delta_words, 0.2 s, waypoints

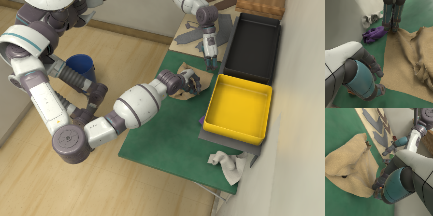R 146 1043 817, 52 85 -5, 29 -12 95, 0, tips 20 47 154, 31 62 155, 5 60 154. L 228 1054 993, 7 100 -2, -23 3 97, 19, tips 21 -38 153, 30 -78 155, 6 -78 155. Base. Camera 1918, -1 83 56, 100 1 0

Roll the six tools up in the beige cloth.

R left 7 up 6 near 2 ccw 1 tipright 3t502513496i499491497m500497499 L right 1 near 1 tipaway 1 ccw 9 tipleft 2 open 3t500501500i500499500m500499500 B500500500
